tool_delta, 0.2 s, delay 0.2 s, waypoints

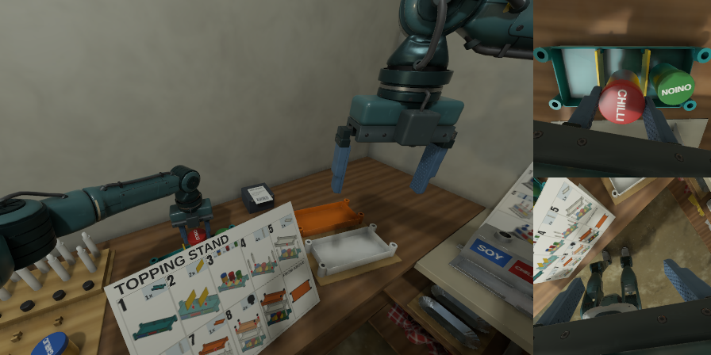R 165 168 263, 0 100 0, 100 0 -1, 110. L -215 490 465, -1 100 0, 94 1 35, 55. Base. Camera 1432, 0 51 86, 100 0 0

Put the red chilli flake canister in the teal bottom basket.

R500500501 L499501541499499500491 B499500499
